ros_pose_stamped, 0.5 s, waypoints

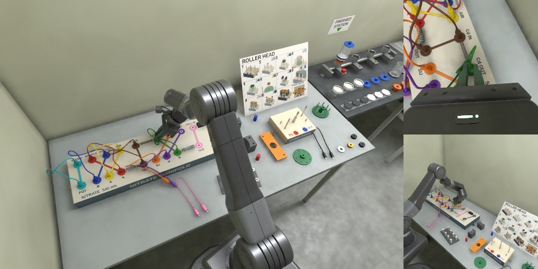R 695 -30 80, 28 53 -80, 88 -47 0, 13. Base. Camera 58 265 1009, 45 -40 -80, -61 -79 5
pose: {position: {x: 0.6952, y: -0.0304, z: 0.0800}, orientation: {x: -0.813, y: -0.489, z: -0.272, w: 0.162}}
gripper: {position: 0.0125}
base: {forward: 0.0000, left: 0.0000, turn_left: 0.000}

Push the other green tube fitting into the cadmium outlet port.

pose: {position: {x: 0.6930, y: -0.0305, z: 0.0587}, orientation: {x: -0.815, y: -0.489, z: -0.266, w: 0.159}}
gripper: {position: 0.0002}
base: {forward: -0.0001, left: 0.0000, turn_left: 0.000}
